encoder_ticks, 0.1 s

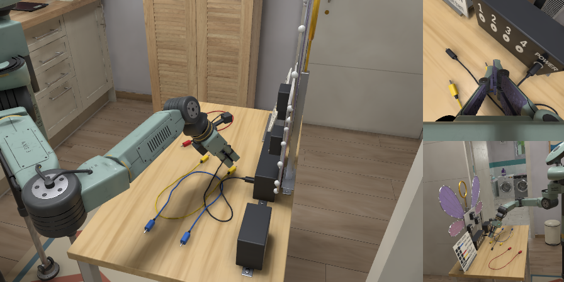R joints 32 83 -89 120 -116 64 37, 679 318 62, 34 49 -80, 82 -57 0, 0. Torso joints 616. Base. Camera 1003 -451 675, -37 74 -55, 89 45 1
2414,2995,1039,3418,725,2777,2469,0,616,0,0,2048

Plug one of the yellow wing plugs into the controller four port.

2411,2997,1040,3421,717,2784,2486,0,616,0,0,2048
